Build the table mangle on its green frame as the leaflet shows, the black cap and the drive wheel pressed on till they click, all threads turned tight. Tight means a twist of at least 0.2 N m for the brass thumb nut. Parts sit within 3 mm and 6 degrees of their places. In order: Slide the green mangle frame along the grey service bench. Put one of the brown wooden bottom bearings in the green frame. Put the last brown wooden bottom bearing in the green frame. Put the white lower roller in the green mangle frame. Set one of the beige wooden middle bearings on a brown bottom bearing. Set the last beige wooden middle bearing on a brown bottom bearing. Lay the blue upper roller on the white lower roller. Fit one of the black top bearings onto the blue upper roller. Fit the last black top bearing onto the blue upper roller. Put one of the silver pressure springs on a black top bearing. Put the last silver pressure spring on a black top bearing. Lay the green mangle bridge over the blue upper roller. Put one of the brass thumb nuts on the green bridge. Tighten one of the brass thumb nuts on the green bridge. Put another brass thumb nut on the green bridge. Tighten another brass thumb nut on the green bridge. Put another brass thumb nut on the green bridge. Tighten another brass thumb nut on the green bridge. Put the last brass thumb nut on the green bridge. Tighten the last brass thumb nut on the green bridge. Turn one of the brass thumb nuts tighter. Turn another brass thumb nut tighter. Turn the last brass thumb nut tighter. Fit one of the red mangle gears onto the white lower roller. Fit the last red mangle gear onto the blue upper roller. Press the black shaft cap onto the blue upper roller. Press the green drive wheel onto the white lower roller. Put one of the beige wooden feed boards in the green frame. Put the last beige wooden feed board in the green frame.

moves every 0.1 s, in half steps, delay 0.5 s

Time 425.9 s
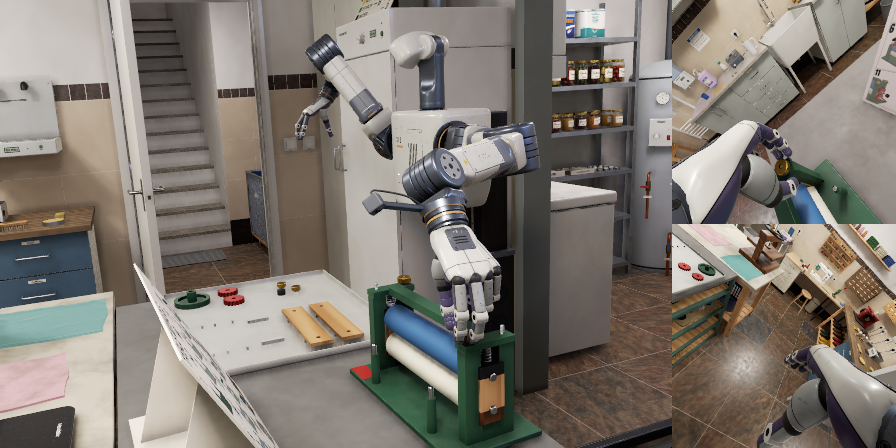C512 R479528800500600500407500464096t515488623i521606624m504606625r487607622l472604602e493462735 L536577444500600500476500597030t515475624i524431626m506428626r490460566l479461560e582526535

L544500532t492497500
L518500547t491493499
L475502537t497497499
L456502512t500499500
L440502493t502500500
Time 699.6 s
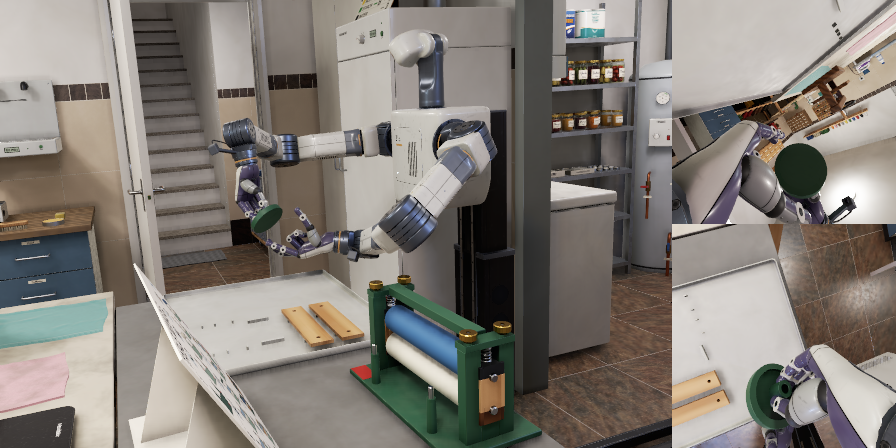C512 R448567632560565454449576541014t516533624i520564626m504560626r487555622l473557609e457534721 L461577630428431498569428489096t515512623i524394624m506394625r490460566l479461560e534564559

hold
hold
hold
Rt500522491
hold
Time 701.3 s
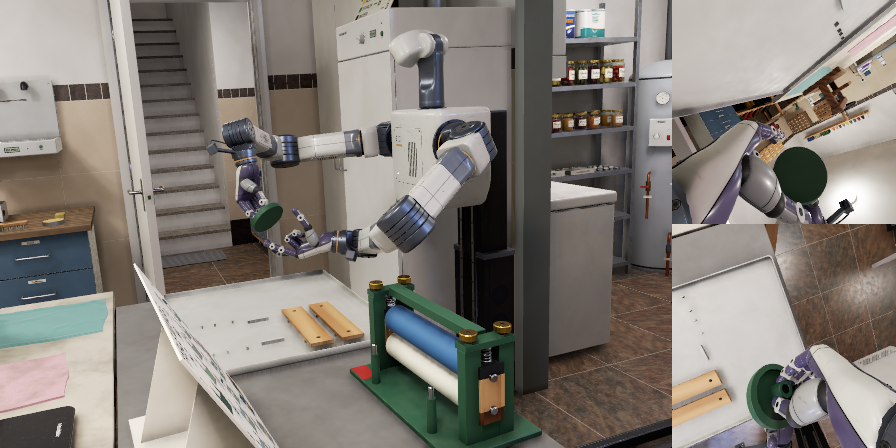C512 R448566633560564452450577541014t514533624i520564626m504561626r487555622l473557609e457535723 L460577630427432498568428488096t515512623i524394624m506394625r490460566l479461560e533564559

hold
hold
Lt500489502i500505501m500506501
Rt501522492i500478491m500492497
Lt500490501i500506500m500506500
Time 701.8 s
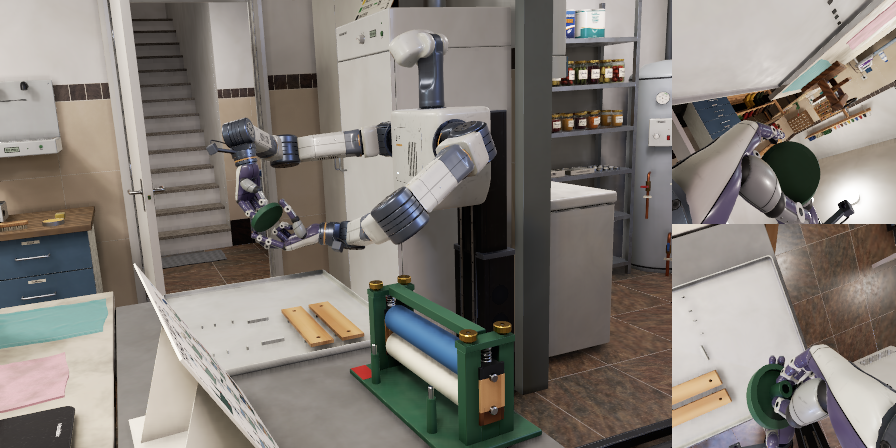C512 R448566633560564452451577541014t514533624i520564626m504561626r487555622l473557609e457535723 L452571630427432500568427489096t515512623i524394624m506394625r490460566l479461560e530559559

Lt500498501i500505500m500504500
Li500505500m500504500
Li500500501m500505500
Lt500499500i500499500m500505500
Lm500500499
Lt500482502i499510501m500507500r500500499l500500499
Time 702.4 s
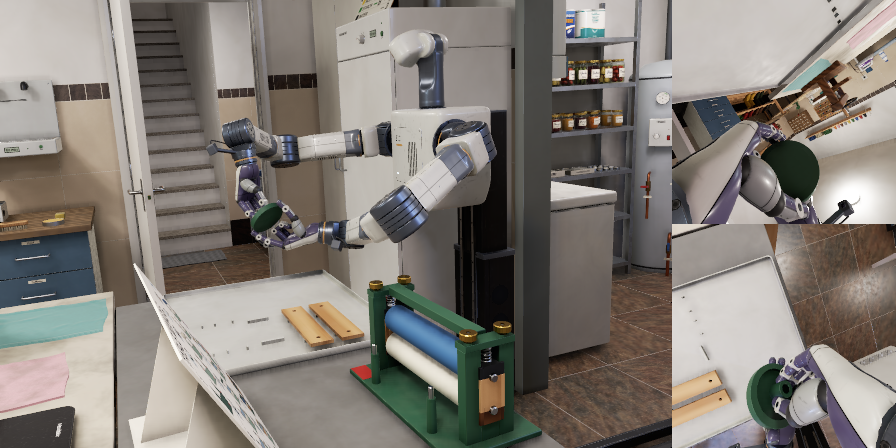C512 R448566633560564452451577541014t514533624i521563626m504561626r487555622l473557609e457535723 L452571630427432500568427489090t515504624i524400625m506399626r490460566l479461560e530558559

Lt501464501i499518501m500515499r500500497l500500497
Lt503450497i499525501m500523498
Lr500500497
Rt503522492 Lt503451495i498524500m500524497r500500497l501500498
Ll501499498
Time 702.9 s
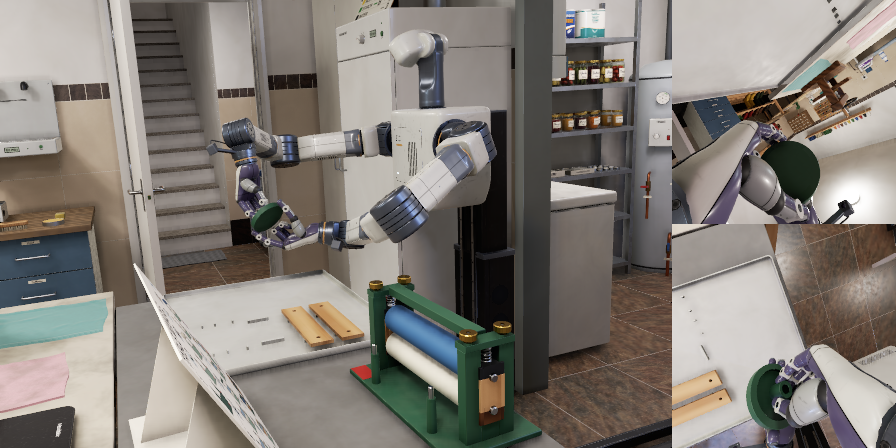C512 R448566633560564452451577541014t514533624i522563626m504561626r487555622l473557609e457535723 L452571630427432500568427489089t515507624i524402625m506404625r490460566l479461560e530559559

Lr500500497l501499498
Lr500500497l500500498
hold
Lr500499497l500500498
hold
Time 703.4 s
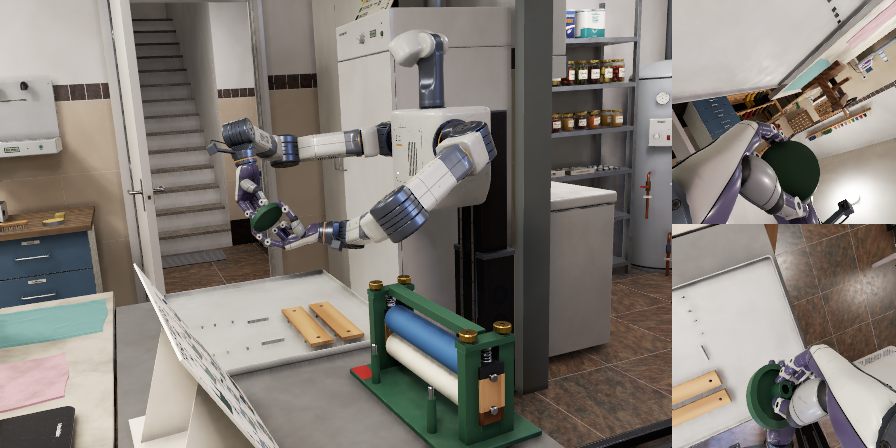C512 R448566633560564452451577541014t514533624i522563626m504561626r487555622l473557609e457535723 L452571630427432500568427489084t515503625i525404626m506405625r490460562l479461556e530559559

R502498499t502517494i499484494m501494497
Rt501506498i499494498m500498499 Lt503452495r499499499l500499499
Rt500499500i500501500m500501500r500501500l500501500
Rt500497500i500503500m500503500r500504500l500504500
Rt500495500i500504500m500504500r500506500l500506500 Lr500498499l500499499
R501500502t500489500i499509499m500511499r500512500l500512500
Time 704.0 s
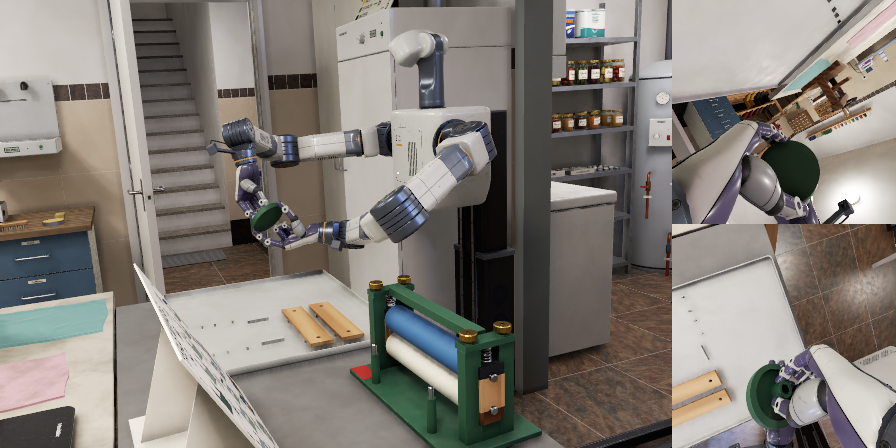C512 R448566633560564452451577541014t514533624i522563626m504561626r487555622l473557609e457535723 L452571630427432500568427489084t515503625i524404625m506405625r491459557l479460553e530559559

Ri499508499m500511499
Rt500494500i499505499m500507499r500510500l500510500
Ri500499500m500501500r500507500l500507500
Rm500498500r500504500
R498496504l500502500 Li497526500
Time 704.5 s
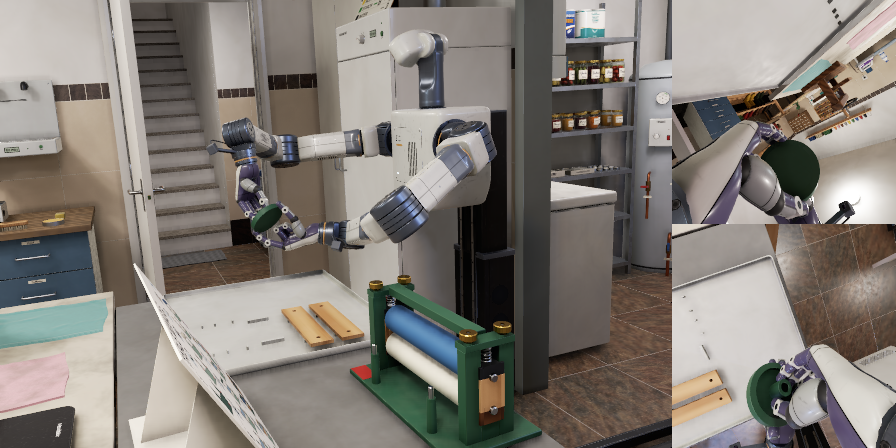C512 R448566632560564452451577541021t515530624i522568626m504565626r487559622l473561609e457535722 L452571630427432500567427489083t515503625i524404625m506404625r490458556l478459552e530559559

R478474522
R459454542
R464458537 Le517524497
Le534550499
R499496503 Le546564499
